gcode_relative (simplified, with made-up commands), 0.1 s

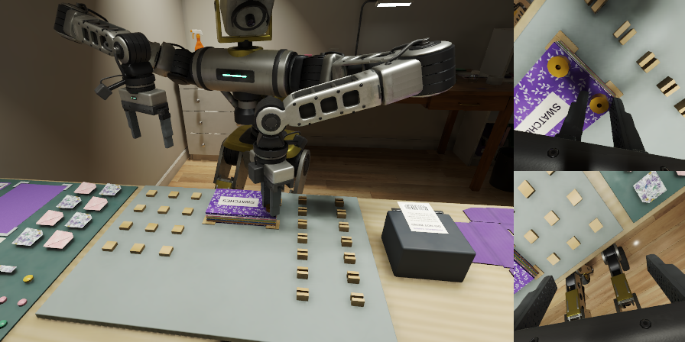R 337 -125 161, 0 0 -100, -14 -99 0, 110. L 354 203 53, 0 0 -100, 65 76 0, 28. Base. Camera 849 399 445, -79 -36 -49, -41 91 -2

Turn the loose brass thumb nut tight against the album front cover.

T2 G91 G1 X0.0 Y0.0 Z0.0 A0.0 B0.0 C11.7 S34.8
